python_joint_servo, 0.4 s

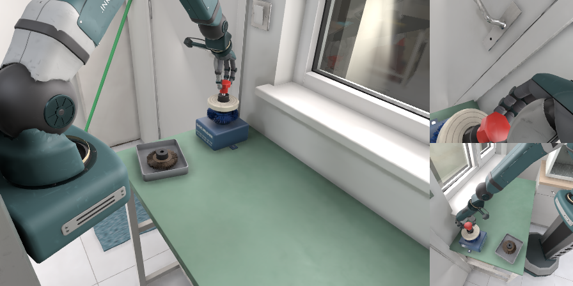R joints -8 42 92 9 0, 701 110 217, 0 0 -100, 99 15 0, 38, tips 14 19 124, 21 73 125, 4 73 126. Torso joints 711. Camera -122 -455 625, 68 49 -55, 60 -80 3
arm.servo_j([-0.147, 0.729, 1.604, 0.160, -0.002])
arm.gripper.move(0.038)
arm.move_thumb(0.014, 0.019, 0.124)
arm.move_index(0.021, 0.073, 0.125)
arm.move_middle(0.004, 0.073, 0.126)
torso.move(0.711)

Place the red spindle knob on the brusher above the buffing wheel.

arm.servo_j([-0.147, 0.731, 1.607, 0.156, -0.001])
arm.gripper.move(0.032)
arm.move_thumb(0.013, 0.019, 0.124)
arm.move_index(0.021, 0.073, 0.126)
arm.move_middle(0.005, 0.073, 0.126)
